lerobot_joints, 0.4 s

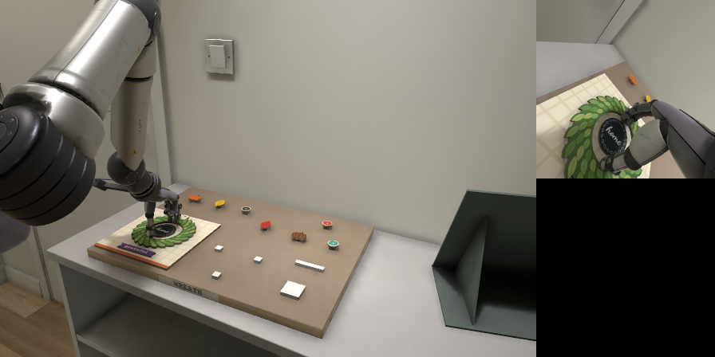R joints 127 -11 26 116 50 36 -33, 451 18 46, 0 0 -100, 100 0 0, 60, tips 11 -1 104, 20 72 105, 5 72 105, -8 36 47. Torso joints 775. Base. Camera -170 -552 495, 83 40 -38, 44 -90 0
{"j1.pos": 127.5, "j2.pos": -10.6, "j3.pos": 26.4, "j4.pos": 116.0, "j5.pos": 49.6, "j6.pos": 36.0, "j7.pos": -32.5, "grip.pos": 75, "thumb_x.pos": 11.0, "thumb_y.pos": -0.8, "thumb_z.pos": 104.2, "index_x.pos": 20.3, "index_y.pos": 72.1, "index_z.pos": 105.0, "middle_x.pos": 4.9, "middle_y.pos": 72.2, "middle_z.pos": 105.2, "ring_x.pos": -8.3, "ring_y.pos": 35.8, "ring_z.pos": 46.7, "t1.pos": 775.5, "forward.pos": 0.0, "left.pos": 0.0, "turn_left.pos": 0.0}

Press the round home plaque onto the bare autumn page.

{"j1.pos": 130.9, "j2.pos": -10.7, "j3.pos": 27.7, "j4.pos": 119.9, "j5.pos": 55.1, "j6.pos": 31.9, "j7.pos": -34.9, "grip.pos": 73, "thumb_x.pos": 12.0, "thumb_y.pos": 3.9, "thumb_z.pos": 104.0, "index_x.pos": 20.3, "index_y.pos": 75.1, "index_z.pos": 105.0, "middle_x.pos": 4.9, "middle_y.pos": 75.2, "middle_z.pos": 105.2, "ring_x.pos": -8.2, "ring_y.pos": 33.7, "ring_z.pos": 53.9, "t1.pos": 775.5, "forward.pos": -0.1, "left.pos": 0.0, "turn_left.pos": 0.0}
